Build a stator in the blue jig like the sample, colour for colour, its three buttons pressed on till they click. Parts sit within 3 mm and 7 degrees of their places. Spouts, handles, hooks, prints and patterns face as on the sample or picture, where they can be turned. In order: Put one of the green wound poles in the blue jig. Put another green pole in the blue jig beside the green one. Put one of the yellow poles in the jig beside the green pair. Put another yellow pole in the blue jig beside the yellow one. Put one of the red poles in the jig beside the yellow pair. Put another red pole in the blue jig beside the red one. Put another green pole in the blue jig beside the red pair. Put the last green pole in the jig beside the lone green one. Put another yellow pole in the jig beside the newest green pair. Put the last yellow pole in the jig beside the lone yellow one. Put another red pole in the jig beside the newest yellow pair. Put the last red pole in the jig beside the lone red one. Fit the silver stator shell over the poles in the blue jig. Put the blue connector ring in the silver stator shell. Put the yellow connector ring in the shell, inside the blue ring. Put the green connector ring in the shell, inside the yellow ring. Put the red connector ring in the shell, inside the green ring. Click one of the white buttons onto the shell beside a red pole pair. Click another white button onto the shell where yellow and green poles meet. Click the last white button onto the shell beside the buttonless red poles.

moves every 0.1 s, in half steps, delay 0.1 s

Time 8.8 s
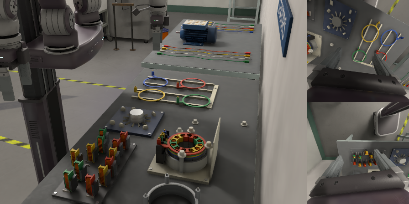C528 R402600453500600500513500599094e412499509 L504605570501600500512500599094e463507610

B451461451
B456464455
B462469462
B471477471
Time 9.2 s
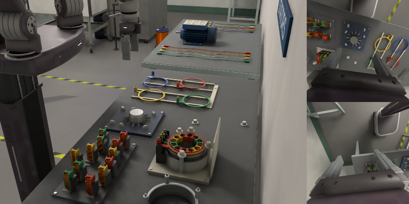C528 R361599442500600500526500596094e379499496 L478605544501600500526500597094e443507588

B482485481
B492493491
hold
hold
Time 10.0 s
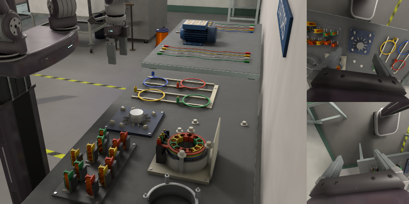C528 R348599439500600500531500595094e363499491 L470605536501600500530500595094e433507579

hold
hold
hold
hold
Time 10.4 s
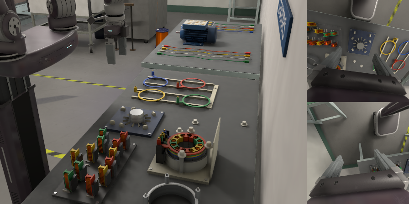C528 R348599440500600500531500595094e363499491 L470605536501600500530500595094e433507579

R498504501 L498504501
R498516501e499518498 L498516501e500518500
R499530503e500534500 L499532503e498534501
R500538504e501544502 L500538504e498542501
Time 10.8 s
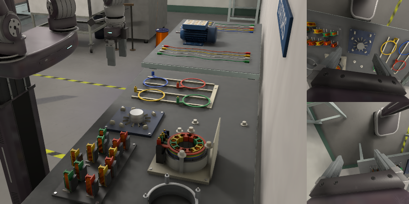C528 R348602439500600500531500595094e363500491 L469607536501600500530500595094e433508579

R499532503e501538502 L500532504e498536501
R499518503e500524500 L499520503e500522500
hold
hold
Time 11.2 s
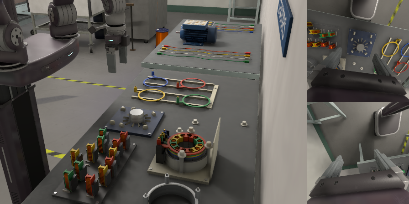C528 R348608439500600500531500595094e363508491 L470613536501600500530500595094e433515579

hold
hold
R518506512500508500460 L501502523
R540516524500516500460 L503506548
R569526541500526500464 L506508587
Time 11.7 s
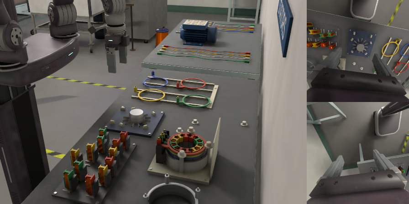C528 R349608440500600500533500594074e364507492 L470613537501600500530500595094e433515580

R594534554500536500500 L509512613
R606540560500542500500 L510514629
R608542561499544498500 L509514632
R608544561499544498500 L509514632
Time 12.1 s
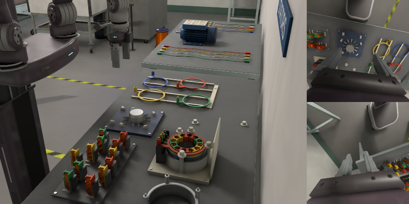C528 R367616449499600500554500584038e371506494 L472616558501600499530501595094e433511591

R610544560499544498500 L507516633
R611544562501544497500 L508516635
R611542562501544497500 L510516634
R611542562501544497500 L510514634
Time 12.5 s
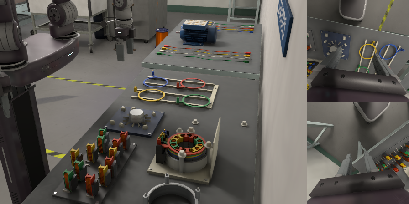C528 R390625461499600500578501563038e382508494 L474620586501600499530501595094e433508603

R609544563501544497500 L510514634
R609544563501544497500 L510516634
R611544562501544497500 L508516635
R611546562501544497500 L510514634
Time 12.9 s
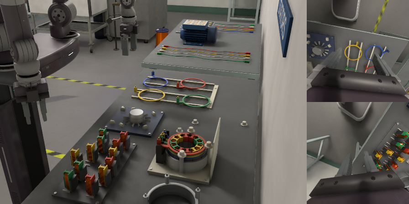C528 R413635474499600500594501535038e398513494 L476623613501600499530501595094e436509615

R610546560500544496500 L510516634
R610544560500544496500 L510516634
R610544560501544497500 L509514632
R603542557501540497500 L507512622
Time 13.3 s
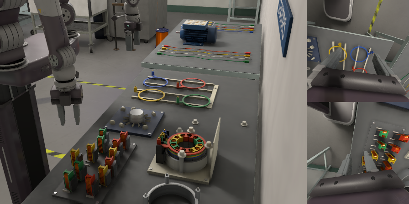C528 R436644486499600499600501504038e417522498 L479626641501600499530501595094e440512629

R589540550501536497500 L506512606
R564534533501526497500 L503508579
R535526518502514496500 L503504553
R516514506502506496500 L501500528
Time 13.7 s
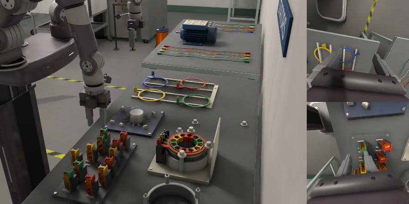C528 R454653496498600499598501479038e431531505 L480629663500600499530500595094e443517640

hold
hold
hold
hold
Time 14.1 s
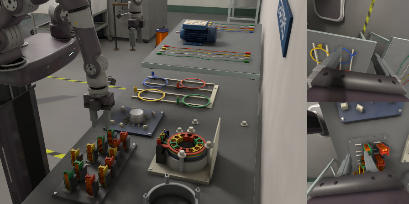C528 R456655497500600500597500476038e432533505 L481629666501600500530499595094e443518642

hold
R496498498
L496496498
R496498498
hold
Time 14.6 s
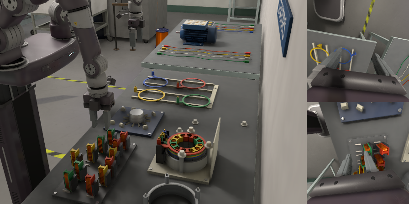C528 R456654497500600500597500476038e432533505 L481629666501600501530499595094e443518642

hold
hold
R517498496500498500500
R534498494499496498500
R539498494499496498500
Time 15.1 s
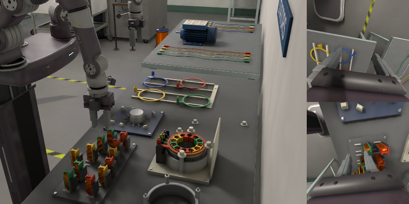C528 R457654496500600500597500477038e432533505 L481629666501600501530499595094e443518642

R533498496500496500500
R519498497
hold
hold
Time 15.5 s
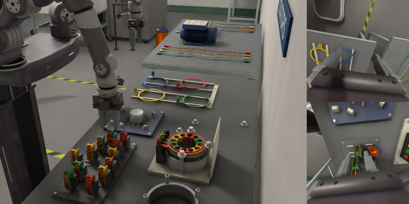C528 R465654496500600500598500479038e435535505 L481629666501600501530499595094e443518642

hold
hold
R497512499499502498500
R496524498
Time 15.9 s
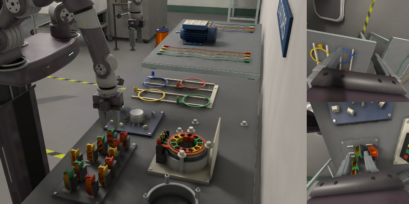C528 R465654496500600500598500479038e435535505 L481629666501600501530499595094e443518642

R496528498500502500500
R496524498500502500500
R497514499
hold
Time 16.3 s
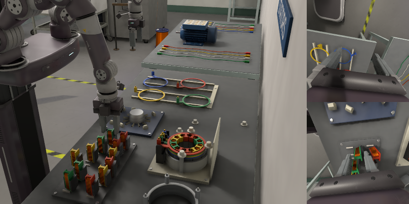C528 R464660495500600500597500478038e437539505 L481629666501600501530499595094e443518642

hold
hold
R497498499500500500475
hold
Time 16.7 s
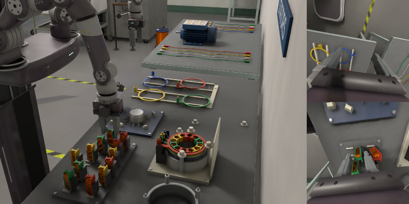C528 R464660496501600499597499478038e437540505 L481629666501600501530499595094e443518642

hold
hold
R499486498
R499466498
R502432503502498499500
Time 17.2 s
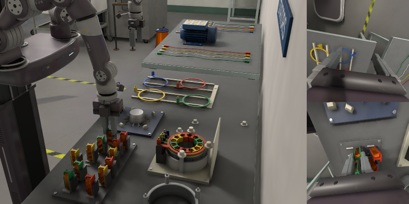C528 R464660496500600499597500478022e437539505 L481629666501600501530499595094e443518642

R509396513502494499500
R524398541500484500500
R547430577500470500500
R564468604500460500500
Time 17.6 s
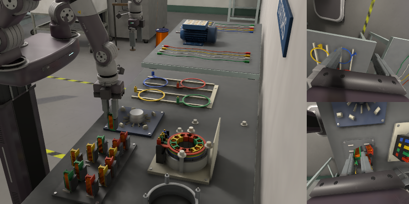C528 R467642499501600500599499483022e430527510 L481629666501600501530499595094e443518642

R573488613500456500500
R574496614502454499500
R572496615502452499500
R567498611502454499500
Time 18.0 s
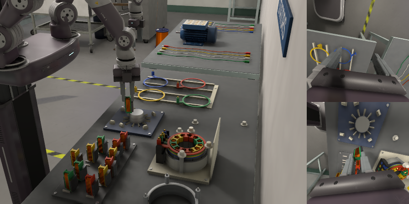C528 R481638521500600499599500513022e435530523 L481629666500600501530499595094e443518642

R563500605502458499500
R551504583502466499500
R534508557502478499500
R517508530502488499500
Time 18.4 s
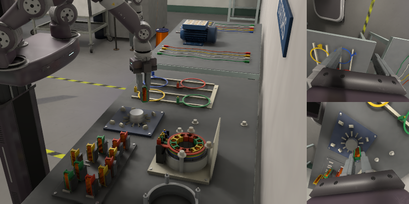C528 R494639542500600499591501541022e441538535 L481629666501600501530499595094e443518642

hold
R500498500501498497500
hold
hold
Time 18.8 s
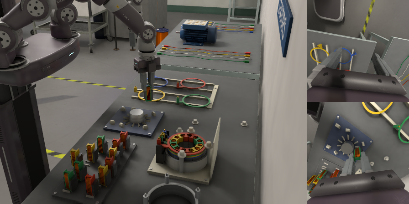C528 R497640546500600500589500546022e442541537 L481629666501600501530499595094e443518642

R496514498
R495532496
R493550493
R493560493
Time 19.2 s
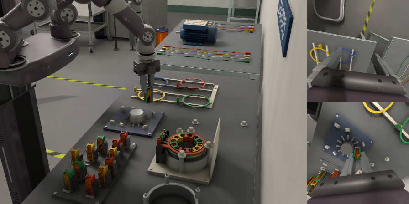C528 R497644546501600500589500546022e443543537 L481629666501600501530499595094e443518642

R490560495
R491550497
R493534497
R494522499
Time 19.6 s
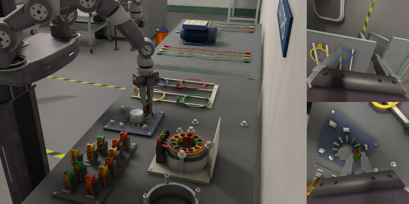C528 R496656545501600500589500546022e446551537 L481629666501600501530499595094e443518642

hold
R496500498
hold
hold
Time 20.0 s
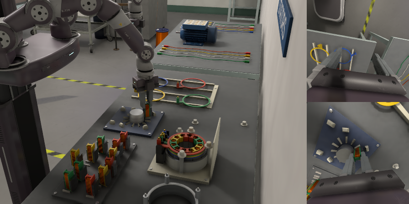C528 R496659545501600500589499546022e447552537 L481629666501600501530499595094e443518642

R497500499500500500517
hold
hold
hold
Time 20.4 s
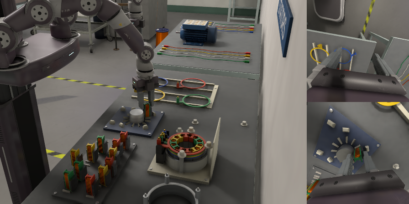C528 R495659545501600500589500546039e447553537 L481629666501600501530499595094e443518642

R497496499
R496480498
R492464491500502500500
R476458463500512500500
R457462430500520500500
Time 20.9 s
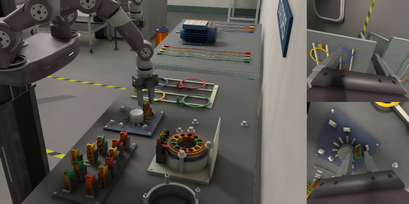C528 R495656544501600500589499546039e446550537 L481629666501600501530499595094e443518642

R442476406500526500500
R437490398500530500500
R435500395500532500500
R435502395501532502500
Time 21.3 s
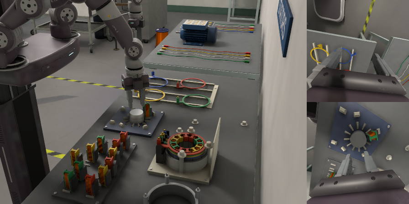C528 R485651527501600500595499530039e441539527 L481629666501600501530499595094e443518642

R432502394499532503500 L497498499
R433500393498532501500e482480431 Le499500498
R432500394498532501500
R433502396498530501500
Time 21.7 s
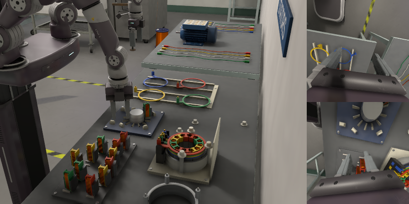C528 R472651506501600500600499507039e436534513 L481629666501600501530499595094e443518642

R439504406498528501500
R450506418498524501500
R465508442498516501500
R478512466500510500500
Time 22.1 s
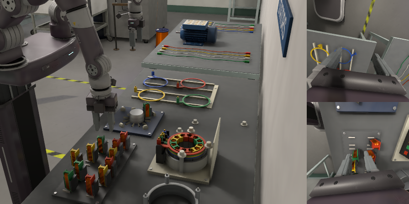C528 R460652487501600500599499487039e431533499 L481629666501600501530499595094e443518642

R487508484
hold
R497500499498500501500
hold
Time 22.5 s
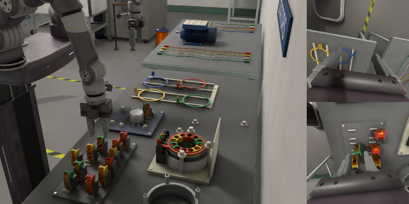C528 R457654482501600500599499483039e430534496 L481629666501600501530499595094e443518642

hold
R497510499500498500500
R498524501
R498528501500498500500
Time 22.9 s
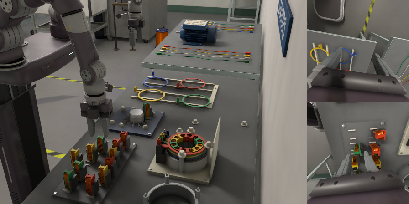C528 R457655482500600500599500483039e430535496 L481629666501600501530499595094e443518642

R498524501
hold
R497504499
hold
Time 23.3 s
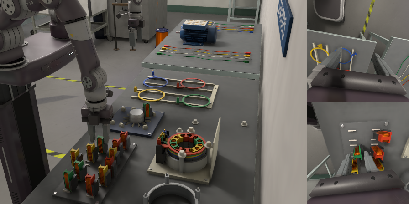C528 R457660483500600500599500484039e433539495 L481629666501600501530499595094e443518642

hold
R498498501500500500475
hold
hold
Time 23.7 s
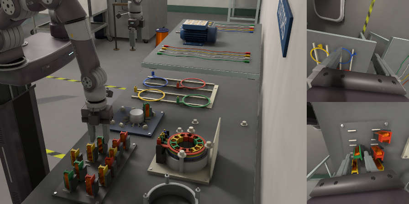C528 R457660483500600500599500484024e433539495 L481629666501600501530499595094e443518642

hold
R497496499
R499478498
R500454500
R503418505
